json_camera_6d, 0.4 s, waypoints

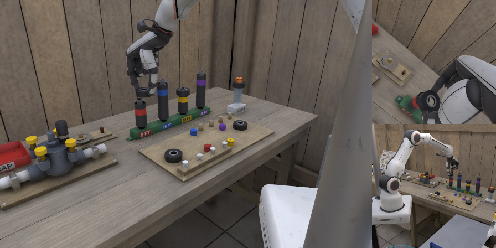R -141 -121 889, 0 91 40, -75 -26 60, 29, tips 21 31 177, 22 99 178, 9 64 89, -14 61 80, -31 59 72. Base. Camera 1218, 1 -91 -41
{"arm": {"position": [-0.141, -0.121, 0.889], "rotation": [-0.657, 0.307, -0.688, -0.754, -0.263, 0.602], "gripper": 0.029, "thumb": [0.021, 0.031, 0.177], "index": [0.022, 0.099, 0.178], "middle": [0.009, 0.064, 0.089], "ring": [-0.014, 0.061, 0.080], "little": [-0.031, 0.059, 0.072]}, "base": [0.000, 0.000, 0.000]}

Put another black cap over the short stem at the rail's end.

{"arm": {"position": [-0.159, -0.116, 0.902], "rotation": [-0.663, 0.307, -0.683, -0.749, -0.276, 0.603], "gripper": 0.014, "thumb": [0.022, 0.045, 0.175], "index": [0.022, 0.087, 0.176], "middle": [0.009, 0.064, 0.090], "ring": [-0.014, 0.061, 0.080], "little": [-0.030, 0.059, 0.073]}, "base": [0.000, 0.000, 0.000]}
